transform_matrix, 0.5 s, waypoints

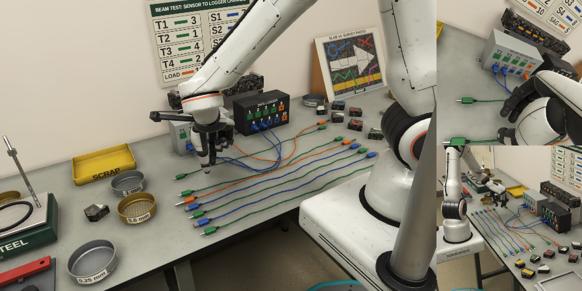R 453 298 76, 2 3 -100, 85 -52 0, 19, tips 21 46 177, 33 87 178, 9 86 178, -14 57 94, -30 55 85. Base. Camera -234 552 539, 80 -34 -49, -44 -90 -9
matrix: 0.523 0.852 0.023 0.453 0.851 -0.524 0.029 0.298 0.037 0.004 -0.999 0.076; gripper: 0.019; thumb: 0.021 0.046 0.177; index: 0.033 0.087 0.178; middle: 0.009 0.086 0.178; ring: -0.014 0.057 0.094; little: -0.030 0.055 0.085
base: 0.000 0.000 0.000

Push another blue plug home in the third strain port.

matrix: 0.016 1.000 0.001 0.371 0.999 -0.016 0.035 0.321 0.035 0.001 -0.999 0.068; ring: -0.014 0.058 0.094
